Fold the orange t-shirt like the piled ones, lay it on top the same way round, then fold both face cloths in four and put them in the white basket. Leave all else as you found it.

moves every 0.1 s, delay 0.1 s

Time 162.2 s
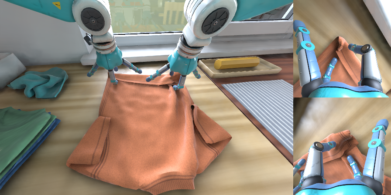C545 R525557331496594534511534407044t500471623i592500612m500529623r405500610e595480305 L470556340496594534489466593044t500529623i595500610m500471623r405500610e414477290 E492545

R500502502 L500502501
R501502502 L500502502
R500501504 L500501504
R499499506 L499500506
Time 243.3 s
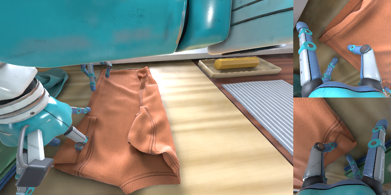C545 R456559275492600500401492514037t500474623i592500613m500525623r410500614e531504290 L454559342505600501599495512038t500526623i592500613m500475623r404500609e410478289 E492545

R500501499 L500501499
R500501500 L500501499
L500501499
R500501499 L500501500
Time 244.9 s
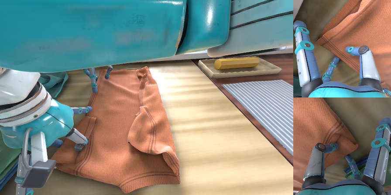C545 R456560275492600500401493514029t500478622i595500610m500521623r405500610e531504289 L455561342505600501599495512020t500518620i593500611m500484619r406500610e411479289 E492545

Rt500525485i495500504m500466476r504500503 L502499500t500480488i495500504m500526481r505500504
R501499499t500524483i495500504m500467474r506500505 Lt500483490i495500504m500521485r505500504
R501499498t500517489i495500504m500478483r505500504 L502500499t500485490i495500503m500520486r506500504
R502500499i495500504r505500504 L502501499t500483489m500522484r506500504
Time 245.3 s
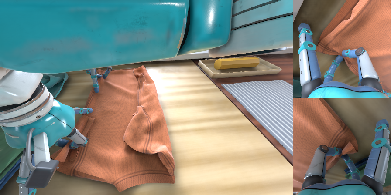C545 R457561275492600500401492514001t500491617i591500613m500505614r409500613e532505290 L455561342505600501599495512000t500509618i588500615m500495615r412500615e411479289 E492545

R502501499t500518488i494500504m500477482r505500504 L503501499t500483489i497500502m500521485r506500504
R501501499t500520486i494500504m500475480 L503500499t500483490i494500503m500519487r506500503
R501501499t500521485i494500504m500474479r503500502 L503501499t500485492m500517490r505500503
R501501500t500523484i494500503m500473478 L503501499t500484491m500518489r504500502
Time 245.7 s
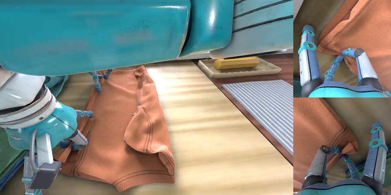C545 R457561275492600500401492514000t500491619i584500617m500505616r414500617e532505290 L456561342505600501599495512000t500509620i582500619m500495617r419500619e412480289 E492545

R502501500i495500503 L503501500t500484490i495500502m500519487r504500502
Rt500523483i496500502m500472476r501500501 Lt500481487m500524482r503500501
R502501499t500524481i496500502m500471474 L502501499t500477482m500529475
R503501499i497500501m500470473 L503501499t500476480m500530472r503500501
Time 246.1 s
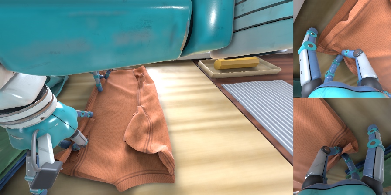C545 R458561275492600500401492514000t500492620i579500621m500505618r415500618e533505290 L457561343505600501599495512000t500508621i577500621m500495618r422500621e413480289 E492545

Rt500524480 Li499500501m500530471
R502501500i498500501r499500499 L502501499t500475479
R502501500r499500499
hold
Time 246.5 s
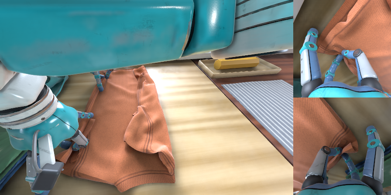C545 R458561274492600500401492514000t500492620i576500622m500505618r417500619e533505290 L458560342505600501599495512000t500508621i576500622m500495618r424500621e413480289 E492545

hold
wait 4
R502498500 L501499500
R503495501500499500500 L501497500499499501500
R504491501500498500500m500470472 L502494500499499502500
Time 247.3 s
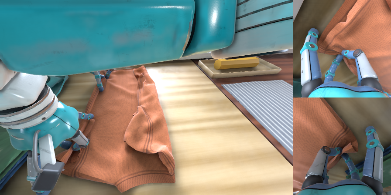C545 R459561274492600500401492514000t500492620i575500622m500505618r419500620e533505290 L458560342505600501599495512000t500508621i576500622m500495618r424500621e414480289 E492545

R505487500500497501500 L503491500500499503500
R507486500500496502500 L504490500500499503500
R509486501500495502500 L504490500500499503500
R511487501500494502500 L505492500499499504500
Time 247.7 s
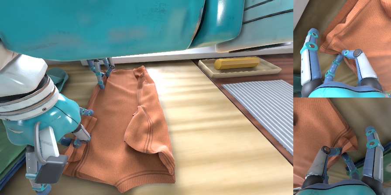C545 R461557275491600499401491509000t500492620i575500622m500505618r419500620e536504293 L459558343502600500599498514000t500508621i576500622m500495618r424500622e416478290 E492545

R513489501500494502500 L506493500499499504500
R516490501500494502500 L507493500500499504500
R517491501500494503500 L507493501500500504500
R517493501500494503500 L507495500500500504500
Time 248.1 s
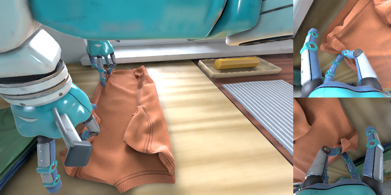C545 R466552276488599499401488501000t500492620i575500622m500505618r419500620e542503296 L461555343496600499599504515000t500508621i576500622m500495618r424500622e420476291 E492545

R518494502500494502500 L508496500500499504500
R518496502500494503500 L508497500500499505500
R518499501500494503500 L508498500499499505500
R518501501500494503500 L509499501499499505500
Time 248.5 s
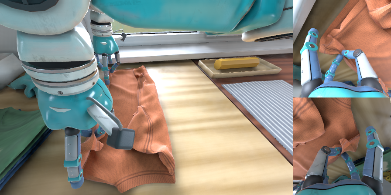C545 R474550277483599497402483492000t500492620i575500622m500505618r419500620e552503300 L464554343490599499598511516000t500508621i576500622m500495618r424500622e426475292 E492545

R518501501500493504500 L508499501500500505500
R518501501500493504500 L509500500500500505500
R518502501500494504500 L509500500500499506500
R516504501500494503500 L509501500500499506500
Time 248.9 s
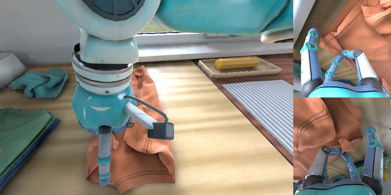C545 R481551277478597496404478482000t500492620i575500622m500505618r419500620e562504301 L468554344482598497597518517000t500508621i576500622m500495618r424500622e434477292 E492545

R515505501500494503500 L508501500500500505500
R513507501499495502500 L507503500500500504500
R510507501499496502500 L506503500499500504500
R507506500499497502500 L505503500499500504500
